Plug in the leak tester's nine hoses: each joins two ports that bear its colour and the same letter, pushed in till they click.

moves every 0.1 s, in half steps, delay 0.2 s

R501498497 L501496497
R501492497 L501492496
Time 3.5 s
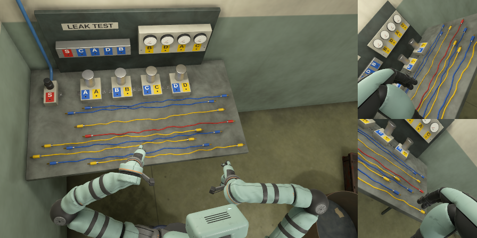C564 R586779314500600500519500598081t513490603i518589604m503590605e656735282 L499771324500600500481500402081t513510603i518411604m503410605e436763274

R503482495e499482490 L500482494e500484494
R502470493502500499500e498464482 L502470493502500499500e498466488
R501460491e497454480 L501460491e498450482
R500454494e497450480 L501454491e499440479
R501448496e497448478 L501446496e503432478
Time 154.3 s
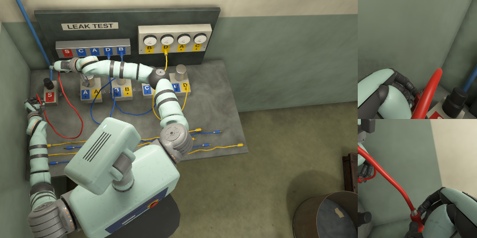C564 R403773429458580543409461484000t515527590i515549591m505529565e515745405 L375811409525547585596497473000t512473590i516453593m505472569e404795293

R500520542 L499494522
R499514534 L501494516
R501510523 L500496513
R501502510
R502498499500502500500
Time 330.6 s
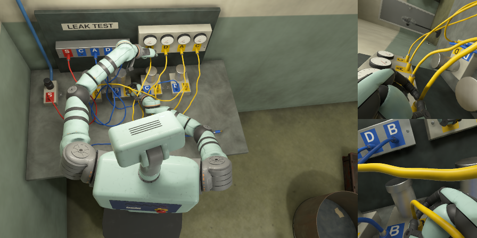C564 R477817432414548518521500598000t517529589i516544591m505538553e568783360 L505783463511588547403520484000t516471590i516456592m505462553e434752383

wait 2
Rt499508497i501493495m500500502
Rt498500500i500504499m500499504
Rt498495501i499510500m500499508
Rt498494501i499511500m500499505
Rt498494501i498510501
Rt498496501i499505501m500500503
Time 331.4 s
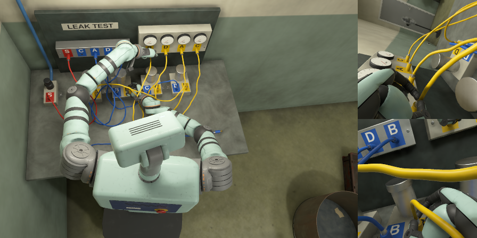C564 R477817432414548518521500598004t516527590i516550590m505536558e569784360 L505783463511588546403520484000t516471590i516456592m505462553e434752383

Rt499499500i499500500
R499496498t500501500i500498500
R501492496
R501490496i500499500
R501490496
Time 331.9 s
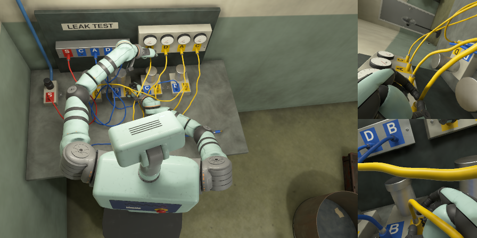C564 R477817432414548518521500598010t514523591i514556591m505536562e569784359 L505783463511588546403520484000t516471590i516456592m505462553e434752383

R500490494
hold
hold
hold
hold
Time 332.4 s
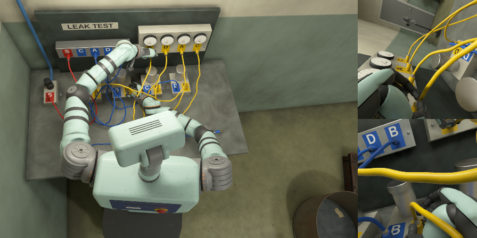C564 R477816431414548518521500598010t514524591i514555591m505536562e570784360 L505783463511588546403520484000t516471590i516456592m505462553e434752383

hold
R497498499
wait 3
R503496501t500501500i500498500
R506496504t501504500i501495500
hold
